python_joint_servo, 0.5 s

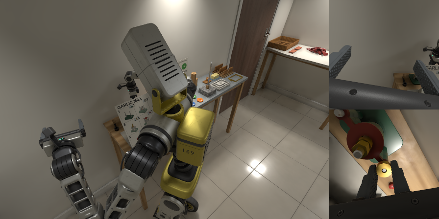R joints 103 54 -124 83 101 -69 164, 487 -361 133, 0 0 -100, 65 -76 0, 24. L joints 19 31 27 143 -104 76 -5, 396 219 439, 79 -62 -7, -62 -78 -8, 110. Torso joints 478. Base. Camera -168 489 898, 33 -70 -63, -91 -41 -3
right.servo_j([1.800, 0.949, -2.156, 1.452, 1.762, -1.200, 2.866])
right.gripper.move(0.024)
left.servo_j([0.324, 0.546, 0.479, 2.492, -1.807, 1.334, -0.096])
left.gripper.move(0.110)
torso.move(0.478)
base.move(0.000, 0.000, 0.000)

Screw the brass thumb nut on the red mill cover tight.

right.servo_j([1.803, 0.955, -2.157, 1.464, 1.750, -1.193, 2.882])
right.gripper.move(0.039)
